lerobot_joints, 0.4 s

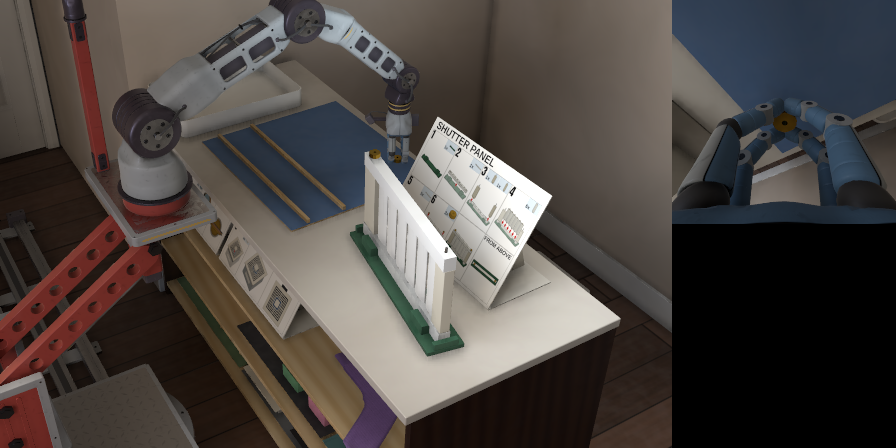R joints 0 61 73 0 46 -60, 926 -3 65, 0 -1 -100, 50 86 0, 0, tips 19 -6 145, 18 7 144, -18 7 145, -18 -5 145. Torso joints 494. Base. Camera -318 -1787 1404, 41 70 -58, 86 -51 0
{"j1.pos": 0.2, "j2.pos": 60.7, "j3.pos": 73.0, "j4.pos": -0.4, "j5.pos": 46.3, "j6.pos": -59.6, "grip.pos": 0, "thumb_x.pos": 18.6, "thumb_y.pos": -5.5, "thumb_z.pos": 144.8, "index_x.pos": 18.4, "index_y.pos": 7.1, "index_z.pos": 144.4, "middle_x.pos": -18.4, "middle_y.pos": 6.6, "middle_z.pos": 145.2, "ring_x.pos": -18.4, "ring_y.pos": -5.2, "ring_z.pos": 145.3, "t1.pos": 494.1, "forward.pos": 0.0, "left.pos": 0.0, "turn_left.pos": 0.0}

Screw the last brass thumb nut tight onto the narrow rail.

{"j1.pos": 3.2, "j2.pos": 47.9, "j3.pos": 86.0, "j4.pos": -0.1, "j5.pos": 46.4, "j6.pos": -72.3, "grip.pos": 0, "thumb_x.pos": 18.4, "thumb_y.pos": 0.1, "thumb_z.pos": 142.2, "index_x.pos": 18.4, "index_y.pos": -1.7, "index_z.pos": 140.1, "middle_x.pos": -18.4, "middle_y.pos": -3.4, "middle_z.pos": 140.1, "ring_x.pos": -18.4, "ring_y.pos": 4.8, "ring_z.pos": 140.8, "t1.pos": 494.2, "forward.pos": 0.0, "left.pos": 0.1, "turn_left.pos": 0.0}
